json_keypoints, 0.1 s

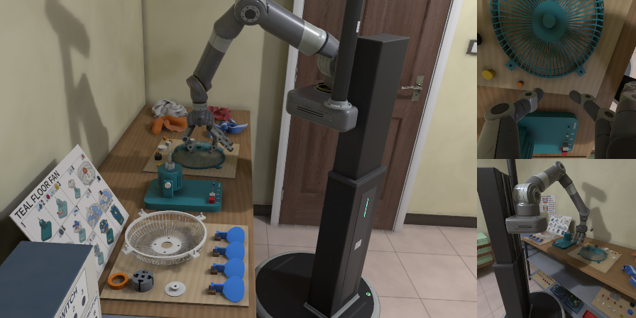R 463 299 108, -4 -3 -100, -67 -74 5, 47, tips 0 -36 176, 30 122 159, 0 34 178, -30 122 159. Base. Camera -748 1331 805, 63 -65 -42, -70 -71 6
{"arm": {"points": [467.9, 303.2, 228.0, 485.3, 324.3, 106.4, 440.0, 274.5, 110.0], "thumb": [0.0, -36.3, 175.9], "index": [30.3, 122.4, 159.0], "middle": [0.0, 34.5, 178.0], "ring": [-30.3, 122.3, 159.2]}, "base": [0.0, 0.0, 0.000]}

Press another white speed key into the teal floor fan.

{"arm": {"points": [520.2, 270.6, 228.9, 538.8, 292.0, 107.4, 493.3, 241.2, 110.6], "thumb": [0.0, -36.9, 175.9], "index": [30.3, 126.4, 156.0], "middle": [0.0, 33.8, 178.1], "ring": [-30.3, 124.7, 156.9]}, "base": [0.1, 0.0, 0.000]}
